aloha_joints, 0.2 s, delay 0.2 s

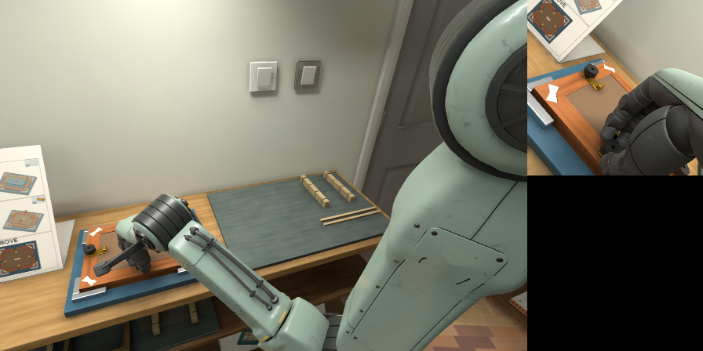R joints -33 0 119 -18 -78 22, 526 229 67, 13 1 -99, 98 13 13, 13, tips 17 39 148, 31 70 149, 7 72 150, -14 52 67. Torso joints 698. Base. Camera 6 258 588, 71 -48 -52, -53 -85 5
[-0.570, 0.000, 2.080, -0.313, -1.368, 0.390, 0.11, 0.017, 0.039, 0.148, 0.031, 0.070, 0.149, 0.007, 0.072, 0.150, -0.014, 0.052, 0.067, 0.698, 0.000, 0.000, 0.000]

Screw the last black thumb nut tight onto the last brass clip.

[-0.573, 0.003, 2.080, -0.327, -1.375, 0.406, 0.13, 0.017, 0.038, 0.148, 0.031, 0.071, 0.149, 0.007, 0.073, 0.150, -0.014, 0.052, 0.067, 0.698, 0.000, 0.000, 0.000]
